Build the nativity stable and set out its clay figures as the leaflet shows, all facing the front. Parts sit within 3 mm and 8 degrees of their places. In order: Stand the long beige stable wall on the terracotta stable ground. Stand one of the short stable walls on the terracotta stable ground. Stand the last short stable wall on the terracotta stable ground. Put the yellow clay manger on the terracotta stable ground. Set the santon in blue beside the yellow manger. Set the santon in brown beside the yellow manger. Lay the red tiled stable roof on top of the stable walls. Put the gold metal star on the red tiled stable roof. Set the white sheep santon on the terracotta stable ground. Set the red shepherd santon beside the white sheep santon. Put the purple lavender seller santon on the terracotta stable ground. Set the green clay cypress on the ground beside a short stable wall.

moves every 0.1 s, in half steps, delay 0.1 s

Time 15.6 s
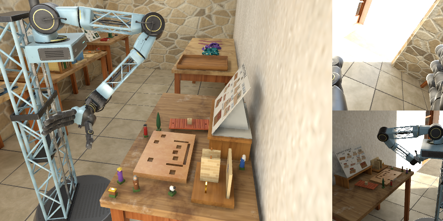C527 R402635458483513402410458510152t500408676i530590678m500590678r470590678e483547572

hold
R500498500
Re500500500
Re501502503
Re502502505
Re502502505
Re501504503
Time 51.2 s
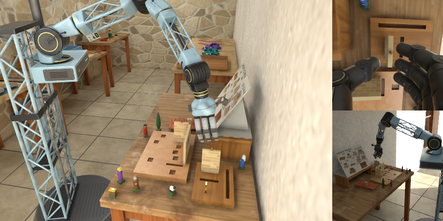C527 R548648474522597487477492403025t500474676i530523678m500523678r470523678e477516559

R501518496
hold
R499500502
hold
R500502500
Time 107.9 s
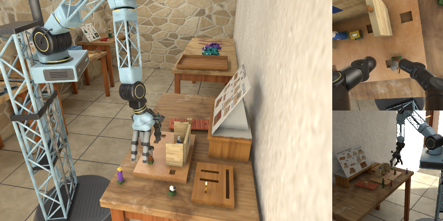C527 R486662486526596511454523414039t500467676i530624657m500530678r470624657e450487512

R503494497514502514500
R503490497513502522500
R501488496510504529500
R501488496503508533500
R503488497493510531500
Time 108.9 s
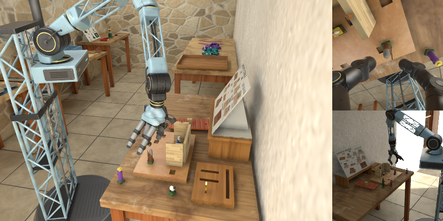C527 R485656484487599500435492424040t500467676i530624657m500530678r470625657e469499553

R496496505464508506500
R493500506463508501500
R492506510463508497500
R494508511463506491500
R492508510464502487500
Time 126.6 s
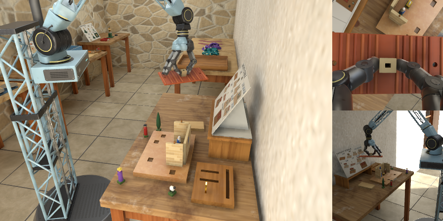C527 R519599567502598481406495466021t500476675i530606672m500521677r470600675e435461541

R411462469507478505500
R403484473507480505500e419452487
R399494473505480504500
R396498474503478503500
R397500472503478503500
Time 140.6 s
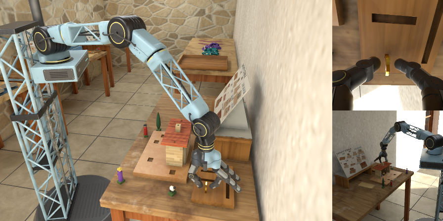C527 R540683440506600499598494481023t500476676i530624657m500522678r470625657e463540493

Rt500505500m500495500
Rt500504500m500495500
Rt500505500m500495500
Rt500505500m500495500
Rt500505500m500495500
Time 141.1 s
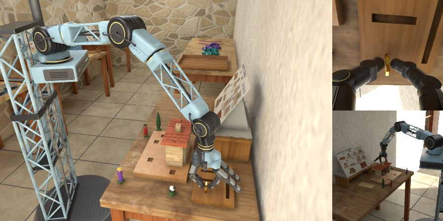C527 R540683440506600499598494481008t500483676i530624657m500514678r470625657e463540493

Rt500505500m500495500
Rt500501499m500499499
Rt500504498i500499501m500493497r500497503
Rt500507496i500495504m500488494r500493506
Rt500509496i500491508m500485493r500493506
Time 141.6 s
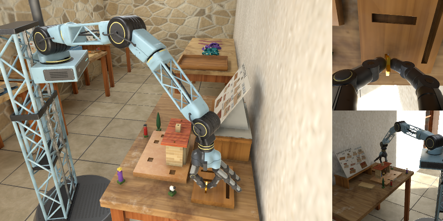C527 R540683440506600499598494481002t500486676i530624658m500512678r470624658e463540493

Rm500486494r500492506
Ri500492506r500492506
Ri500492506r500492506
Ri500492506r500492505
R500496500i500492505r500492505
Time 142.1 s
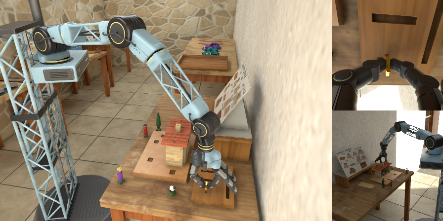C527 R540683440506600499598494481001t500487675i530611668m500511677r470611668e463540493

R499478502i500496503r500492505
R498456506r500492505
R495434513i500498501r500492504
R492420521i500501500
R490408526
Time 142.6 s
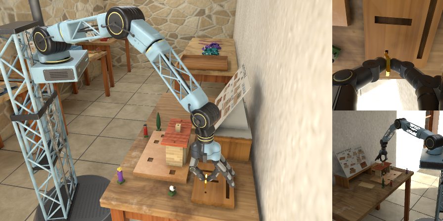C527 R539672442506600499598493481001t500487675i530605672m500511677r470600674e463532494

R488400532r500496502
R487396536
R485396539
R483400545501502503500
R481406551
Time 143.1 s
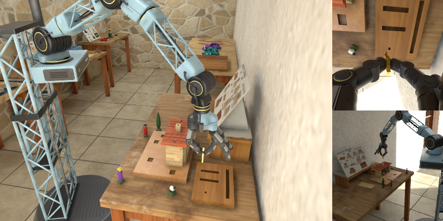C527 R535643452507600498598493481001t500487675i530607671m500511677r470595676e456502504

R476422566
R470440581
R463462593
R461480601
R461494601499502502500
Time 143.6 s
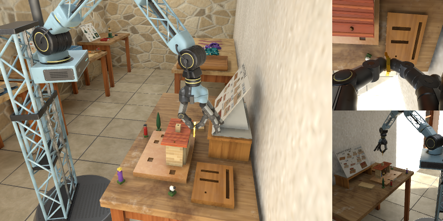C527 R528629472507600498598493480001t500487675i530607671m500511677r470595677e450484515

R462498601
R462500603502502501500
R461504599
R465512587
R474520571
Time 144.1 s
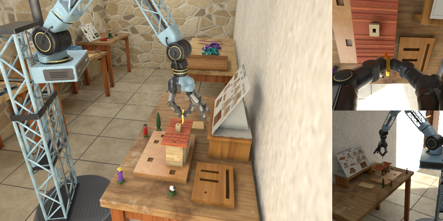C527 R517630501507600498597493479001t500487675i530607671m500511677r470595677e445472532

R483526547
R491526524
R497518509
hold
hold
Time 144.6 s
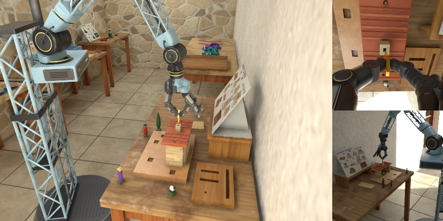C527 R514635508506600498598494479001t500487675i530607671m500511677r470595677e447473535

hold
hold
R497502503499498497500
R493504506498498495500
R494506504
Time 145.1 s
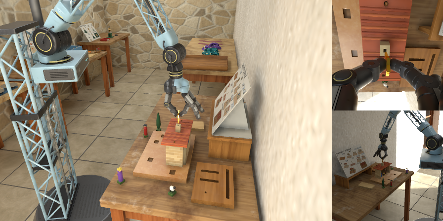C527 R513635509508600498598492480001t500487675i530607671m500511677r470595677e447472535

R499508502499500497500
R502510501
R500510500
R498510499
R500510500
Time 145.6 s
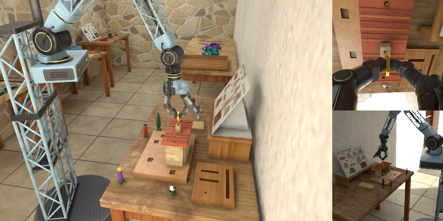C527 R513638509509600497597491480001t500487675i530607671m500511677r470595677e448473535

R500510500
R500510500
R500510500
R500510500
R500510500
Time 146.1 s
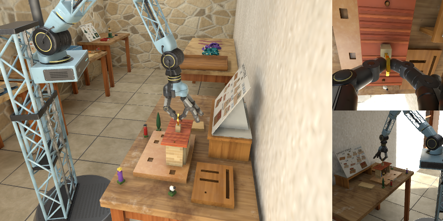C527 R513641509509600497598491480001t500487675i530607671m500511677r470595677e449475534

R500510500
R500510500
R500510500
R500510500
R497510501
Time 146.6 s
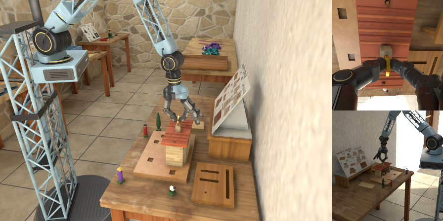C527 R514643509509600497597490480001t500487675i530607671m500511677r470595677e451477534

R498498499
R500498500
hold
hold
hold
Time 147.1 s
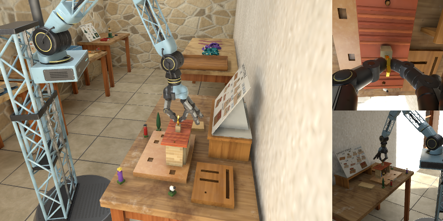C527 R514643509509600497597491480001t500487675i530607671m500511677r470595677e450477534

hold
Rt500504498i500501500m500493497
Rt500501500m500499500
Rt500499500m500501500
Rt500499500i500500501
Rt500499500i500498502m500501500
Rt500499500i500499501
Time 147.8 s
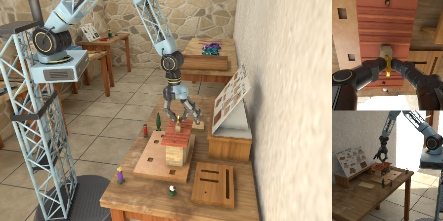C527 R513643509509600497597491480004t500486675i530608671m500513678r470595677e450477534

Rt500495500i500502499m500505500r500502499
Rt500494500i500509494r500516491
Ri500511492r500519489
Ri500508494r500519488
Ri500507494r500516489
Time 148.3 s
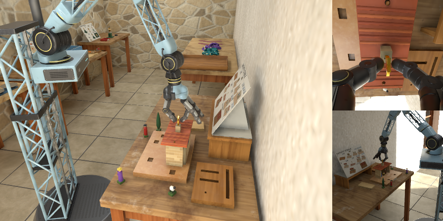C527 R513643509509600497597491480013t500481675i530612668m500518678r470606670e450477534

Ri500509493r500512491
Ri500509492
Rr500503497
R500494500
R500486500r500502498
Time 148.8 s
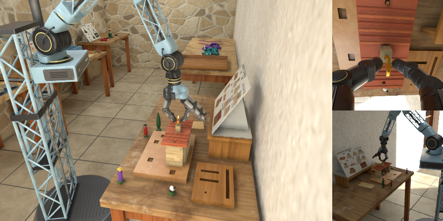C527 R513643509509600497597491480015t500479675i530623658m500518678r470623658e450477534

R498472495r500504496
R498456489
R497456469500512500500
R492476442502534501500
R492500424502550501500t500496500m500504500
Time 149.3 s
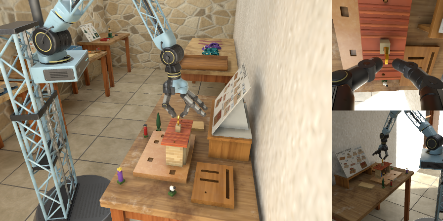C527 R513635506509600497597490476015t500479675i530624657m500518678r470622659e446472534

R491520422501560503500t500493500m500508500
R491532426499564502500t500491500m500509500
R493536431500564500500
R493538433500564500500
R492538435500564500500
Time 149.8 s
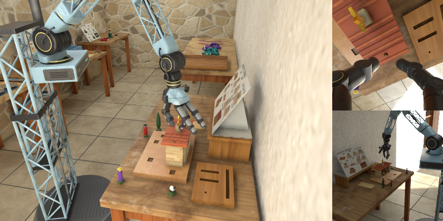C527 R511640486506600494570492429031t500472676i530624657m500526678r470622660e452479531

R493538440498564499500
R493538440497564501500
R493538440500564500500
R493540440500564500500
R491544437500564500500
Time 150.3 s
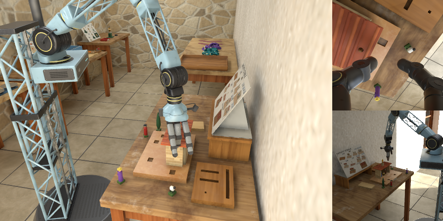C527 R509650468501600493515493401034t500470675i530624657m500528678r470622660e461492529

R493546440500562500500
R493550438499562497500
R491554437499564497500
R491558443500558500500
R494560453498548499500
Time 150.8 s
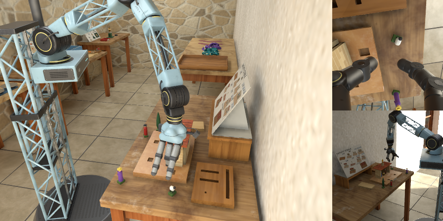C527 R506665450496600495451494413034t500470675i530624657m500528678r470622660e470514522

R495554468498532499500
R497544484499514497500
R498528493
R501512498
R500502500
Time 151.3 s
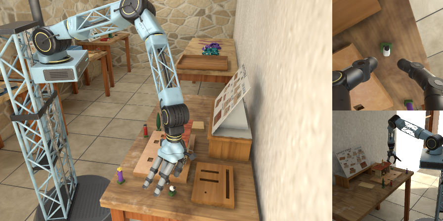C527 R505676444496600496434494425034t500470675i530624657m500528678r470622660e472524518

R500500500500500500500
hold
hold
R502510501
R502524501500498500500
